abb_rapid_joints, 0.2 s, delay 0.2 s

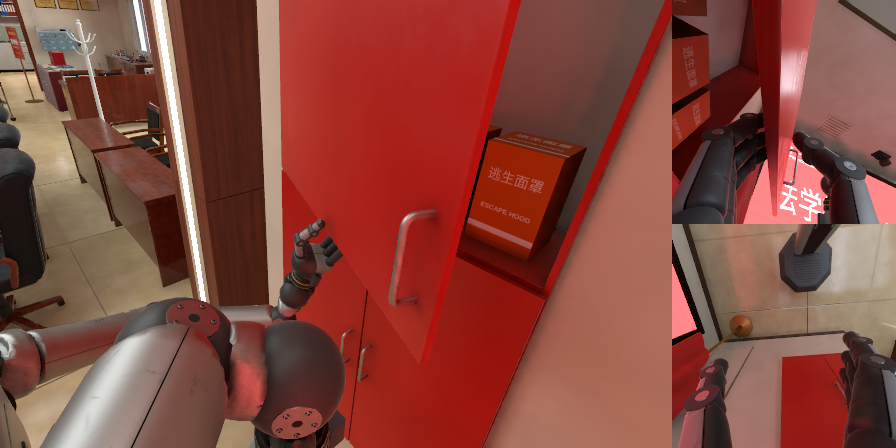R joints 5 145 40 122 -79 66 59, 338 -255 1424, 1 0 -100, 1 100 0, 126, tips 0 -75 145, 23 74 147, 0 74 147, -23 74 147. L joints 64 19 -67 69 64 39 -126, 664 59 1526, 5 -38 93, -92 35 19, 21, tips 0 19 145, 23 -19 147, 0 -19 147, -23 -21 147. Torso joints 868. Camera 230 -396 1879, 62 62 -48, 73 -68 6
T_ROB_R: MoveAbsJ [4.5,144.9,39.7,121.7,-79.3,66.1,58.7], vmax, fine, tool0;
T_ROB_R: g_MoveTo 126.1;
T_ROB_R: Set_thumb [0.0,-75.3,145.1];
T_ROB_R: Set_index [23.0,73.6,146.7];
T_ROB_R: Set_middle [0.0,73.6,146.7];
T_ROB_R: Set_ring [-23.0,73.6,146.7];
T_ROB_L: MoveAbsJ [64.3,19.1,-67.3,68.9,63.6,39.0,-126.0], vmax, fine, tool0;
T_ROB_L: g_MoveTo 20.6;
T_ROB_L: Set_thumb [0.0,19.0,144.6];
T_ROB_L: Set_index [23.0,-19.1,146.7];
T_ROB_L: Set_middle [0.0,-19.3,147.1];
T_ROB_L: Set_ring [-23.0,-21.1,146.6];
Set_torso [867.7];

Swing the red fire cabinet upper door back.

T_ROB_R: MoveAbsJ [4.5,145.0,39.7,121.7,-79.2,66.1,58.7], vmax, fine, tool0;
T_ROB_L: MoveAbsJ [61.1,28.4,-67.4,83.4,64.4,39.7,-120.3], vmax, fine, tool0;
T_ROB_L: g_MoveTo 1.6;
T_ROB_L: Set_thumb [0.0,11.8,144.9];
T_ROB_L: Set_index [23.0,-18.7,146.6];
T_ROB_L: Set_middle [0.0,-18.1,146.3];
T_ROB_L: Set_ring [-23.0,-21.7,146.2];
